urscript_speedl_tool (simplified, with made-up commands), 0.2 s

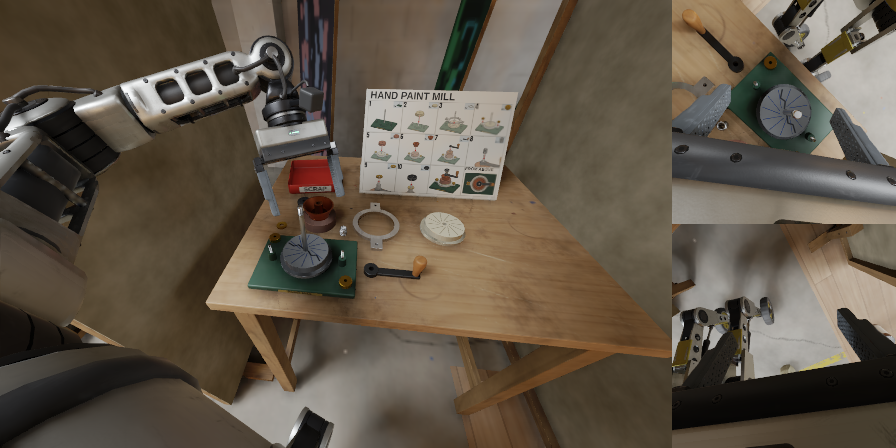R 441 257 -35, 0 100 0, 91 0 -42, 110. L -48 231 321, 24 85 -46, -89 1 -45, 110. Base. Head 25 42. Camera 412, 0 67 74, 100 0 0

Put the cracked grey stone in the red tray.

right: speedl(in_tool([0.000, 0.000, 0.000, 0.00, 0.00, 0.00]), a=5)
right: rq_move(0)
left: speedl(in_tool([-0.110, 0.062, 0.161, 0.11, 0.21, -0.17]), a=5)
left: rq_move(0)
set_base([0.000, 0.000, 0.00])
set_head([0.00, 0.00])
